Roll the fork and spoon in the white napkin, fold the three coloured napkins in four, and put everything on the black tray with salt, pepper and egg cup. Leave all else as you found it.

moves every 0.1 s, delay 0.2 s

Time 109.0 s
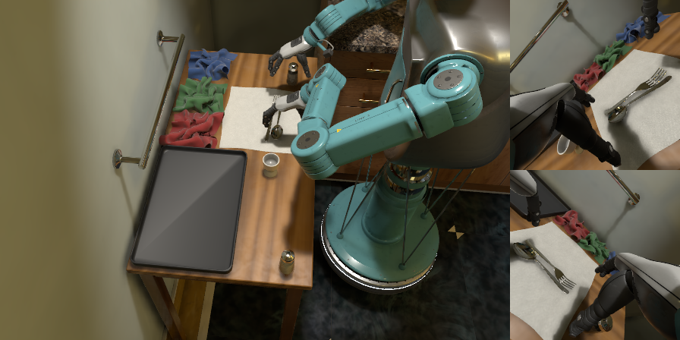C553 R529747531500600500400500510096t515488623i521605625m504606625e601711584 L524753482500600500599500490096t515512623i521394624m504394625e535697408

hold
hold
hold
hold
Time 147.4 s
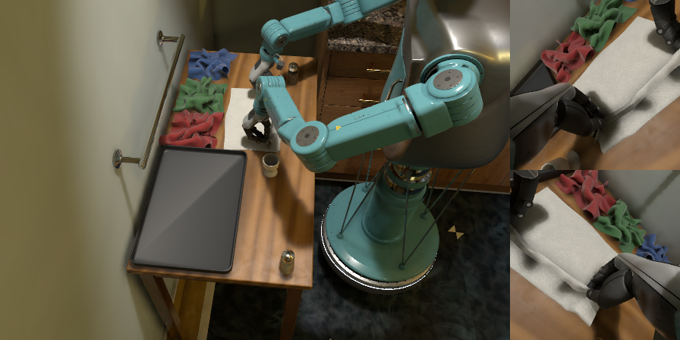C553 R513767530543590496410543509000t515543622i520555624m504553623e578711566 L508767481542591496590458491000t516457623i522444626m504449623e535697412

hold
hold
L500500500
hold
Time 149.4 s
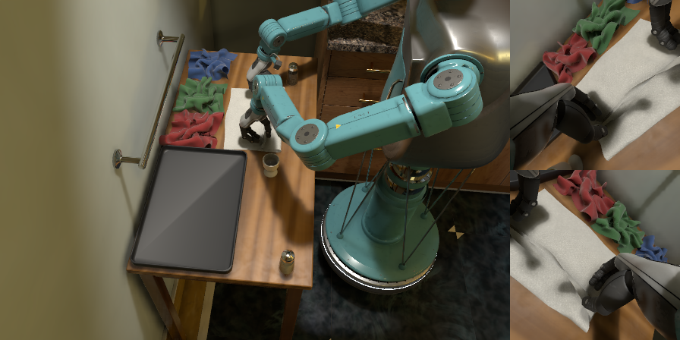C553 R510766530542591496410543509025t515527624i521567625m504567625e576710565 L506767481542591496590458491022t515472625i521435626m504434625e534696413

R493492501500500506500 L492490500500500506500t500501500i500498500m500498500
R492490501501500507500t500495500i500505500m500504500 L491489500500500508500t500506500i500494500m500494500
R491489501501500508500t500497500i500503500 L491489501501500508500t500501500i500499500m500498500e496492496
R490491501501500509500t500495500i500504500m500505500 L490490501501500508500t500507500i500494500m500494500
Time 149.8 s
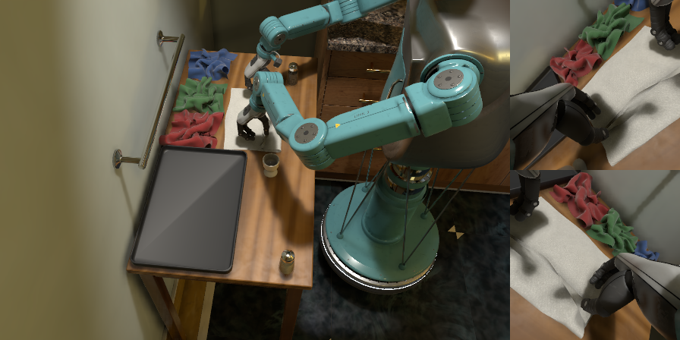C553 R507763530536593496407536509033t515523624i521571625m504571625e577710566 L503763481536593496593464492030t515476625i521431626m504431625e534695413

R489492501501500509500 L489491501501500509500t500505500
R487494501501500511500 L487493502501500511500
R485495501501500513500 L485496501501500513500
R485497502501500513500 L485497501501501513500
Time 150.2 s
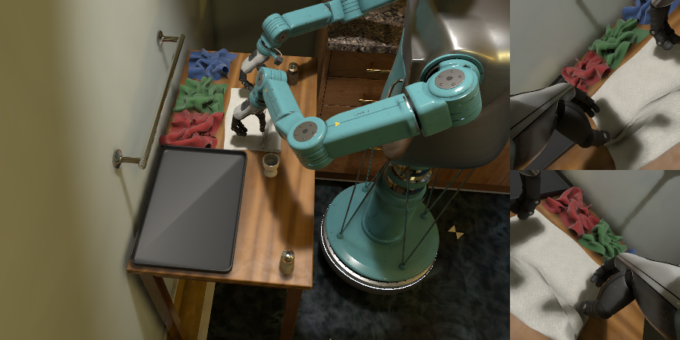C553 R503760531523597498403524509042t515518624i521575625m504576625e578710568 L498760482523597498597476491042t515481625i521425626m504425625e532693412

R485498501501500513500e505501504 L486498501501500513500
R488499501501500511500 L488499501501500511500
R492499501501500508500 L492499501501500507500
L496499500
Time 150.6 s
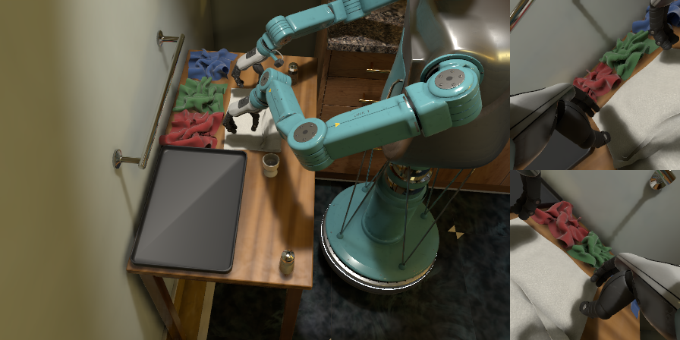C553 R496759531505600499401505509043t515518624i521576625m504577625e580711569 L491758482505600499599495491043t515482625i521424626m504424625e532693411

L498500500500500501500
hold
hold
hold
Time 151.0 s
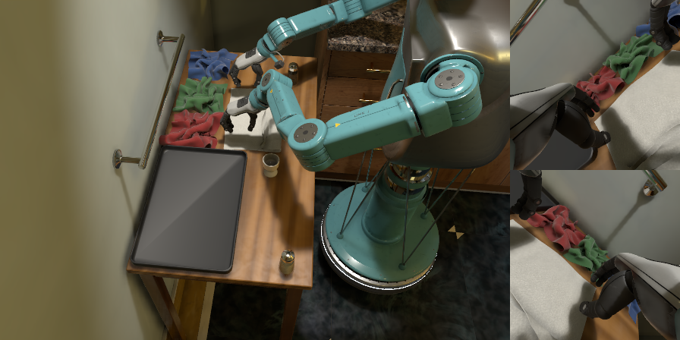C553 R494758532500600500400500509043t515518624i521576625m504577625e580711569 L489758483501600500600499491043t515482625i521424626m504424625e533694411

R498502500 L499502500
R496504500 L497504500
R493507500 L495508501500500501500
R491510500 L494511501
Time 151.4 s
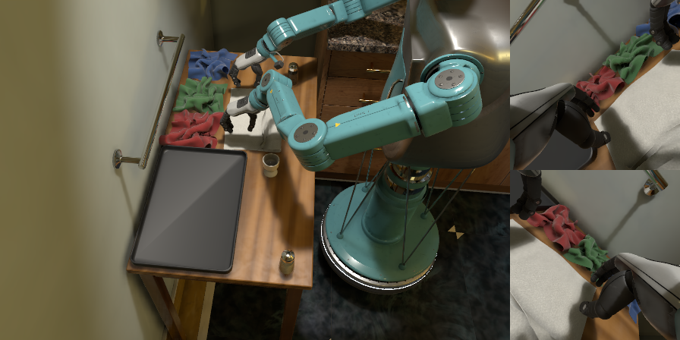C553 R494759532500600500400500509043t515518624i521576625m504577625e580711569 L489759483501600500600499491043t515482625i521424626m504424625e533694411

R490512500 L493513501
R491513500 L493512501
R494513500 L495512501
R496512500 L498512501
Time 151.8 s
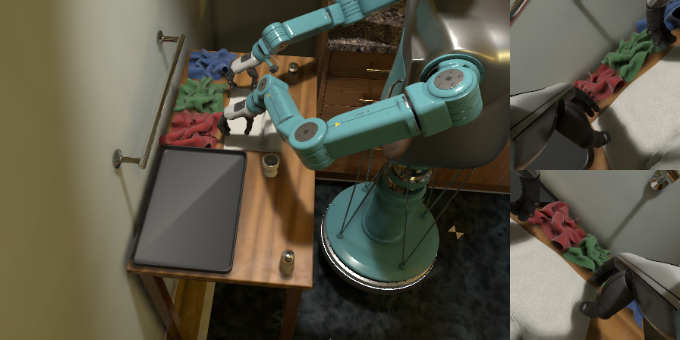C553 R490763532500600500400500509043t515518624i521576625m504577625e578711566 L486763483500600499600500491043t515482625i521424626m504424625e534695413

R498511500 L499512501
R500510500 L499511500
R500508500 L500508500
R500506500 L500504500
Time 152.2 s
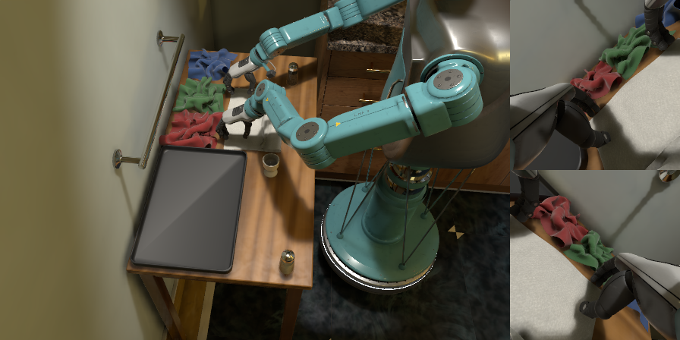C553 R488768532500600500400500509043t515518624i521576625m504577625e577712563 L485768483500600499600500491043t515482625i521424626m504424625e535697415

L500502500
hold
hold
hold
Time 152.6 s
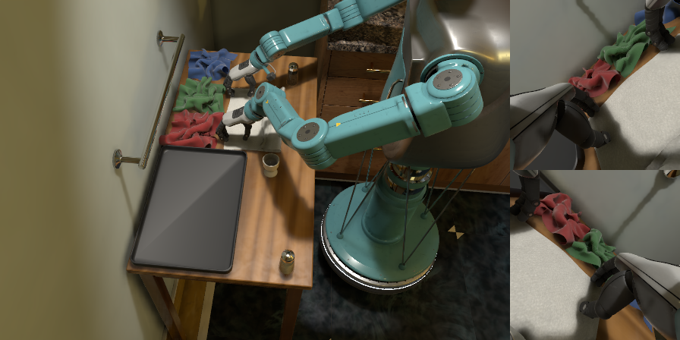C553 R488770532500600500400500509043t515518624i521576625m504577625e578713563 L485770483500600500600500491043t515482625i521424626m504424625e535699416

R500501500 L500502500
R500505500 L500505500
R500507500 L500506500
R500505500 L500505500
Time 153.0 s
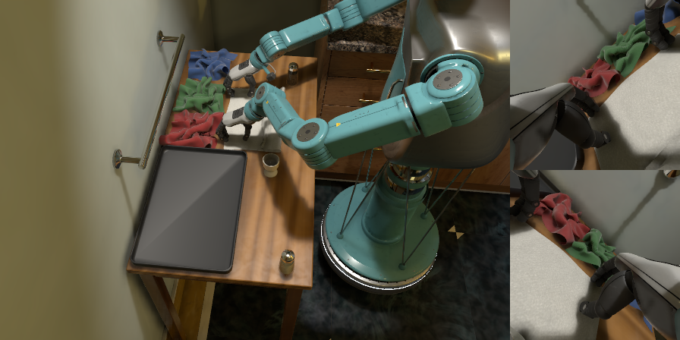C553 R488770532500600500400500509043t515518624i521576625m504577625e578713563 L485771483500600500600500491043t515482625i521424626m504424625e536699416

R500505500 L500505500
L500504500
Rm500500501 Li500499500m500499500
R501504500i501501501 Lt501500500
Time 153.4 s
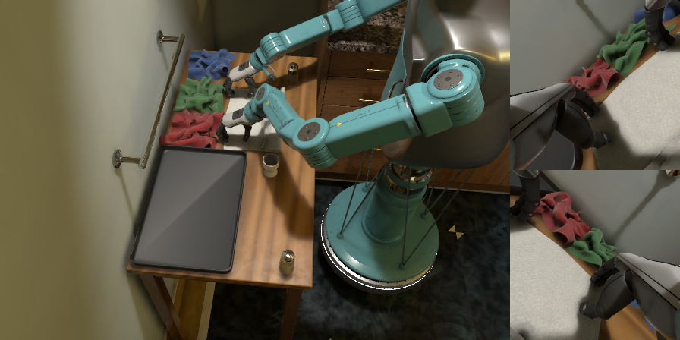C553 R488771532500600500400500509043t515517624i521575625m504576625e577713562 L485771483499600500600501491043t515483624i521425625m504424625e536699417

Rt501503500i500500501 Lt501498500i500501500m500501500
R502504500t501508500i500496500m500499500 L502503499m500501500
R503504500t501515498i500492498m500496499 Lt501492499i500505500m500502500
R504504500t502521495i500486497m500493498 L503503499t501484497i500510498m500504499
